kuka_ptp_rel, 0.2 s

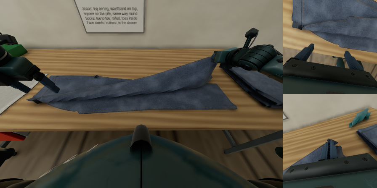R joints 63 75 -58 114 35 -53 57, 580 -384 979, 90 -10 -42, -11 -99 1, 4. L joints 57 83 -30 125 96 -107 40, 350 366 972, 17 0 -98, -1 -100 0, 100. Torso joints 287. Base. Head 0 48. Camera 108 0 1213, 67 0 -74, 0 -100 0

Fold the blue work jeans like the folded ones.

R: PTP_REL {A1 -2.73, A2 1.63, A3 -0.55, A4 1.01, A5 -2.78, A6 2.29, A7 2.75}
R: GRIP(0.0)
